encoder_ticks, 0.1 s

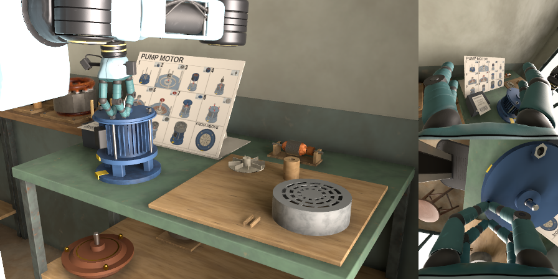R joints 83 26 -90 119 -97 91 -100, 339 -24 189, 0 0 -100, 97 24 0, 0, tips 19 -6 130, 19 8 130, -19 6 131, -19 -6 131. L joints -1 22 55 127 -81 85 -108, 411 367 404, 80 -60 -7, -55 -77 31, 112, tips 19 66 131, 19 -66 131, -19 -66 131, -19 66 131. Torso joints 773. Base. Camera -441 -784 472, 80 51 -32, 54 -84 -1
2991,2343,1028,3405,945,3079,906,0,19,-6,130,19,8,130,-19,6,131,-19,-6,131,2035,2295,2676,3493,1122,3014,817,112,19,66,131,19,-66,131,-19,-66,131,-19,66,131,773,0,0,2048

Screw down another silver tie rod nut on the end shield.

2969,2342,1038,3427,929,3093,1348,0,19,4,127,19,-8,124,-19,-9,123,-19,9,123,2035,2296,2674,3493,1121,3013,818,112,19,66,131,19,-66,131,-19,-66,131,-19,66,131,773,0,0,2048
